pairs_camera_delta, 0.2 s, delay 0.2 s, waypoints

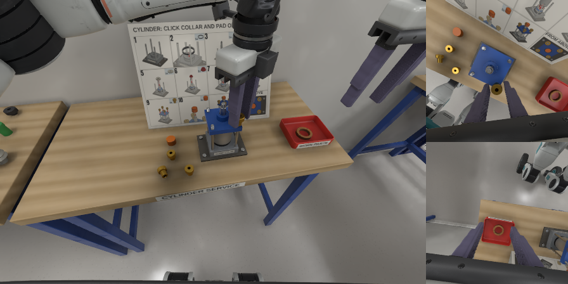R 326 -96 375, 0 64 77, -98 14 -12, 62. L 64 -60 417, 0 64 77, 70 -55 46, 33. Base. Head 0 50. Camera 426, 0 -64 -77

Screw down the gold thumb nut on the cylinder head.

R: position x=+0 y=+0 z=+0 rotation rx=-0.1 ry=-0.1 rz=+0.0 grip=-1 | L: position x=+0 y=+0 z=+0 rotation rx=-0.1 ry=-1.2 rz=-1.8 grip=-33 | base forward=+0 left=+0 turn_left=+0.0
